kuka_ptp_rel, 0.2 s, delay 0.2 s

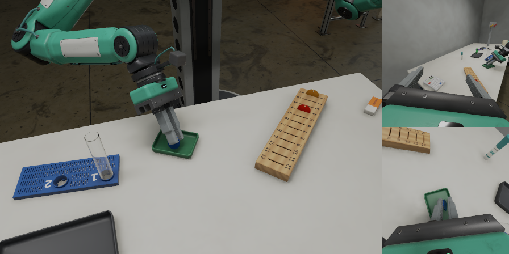R joints 14 53 -23 123 -143 69 -6, 566 -314 33, 63 13 -76, 61 -70 38, 12. L joints 17 37 3 115 90 -55 130, 608 260 242, 62 -78 -10, -77 -58 -27, 110. Torso joints 585. Camera 998 -418 485, -68 22 -69, 35 94 -4

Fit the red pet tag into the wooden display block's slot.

R: PTP_REL {A1 0.02, A2 -0.28, A3 -0.21, A4 1.18, A5 -0.59, A6 1.04, A7 0.83}
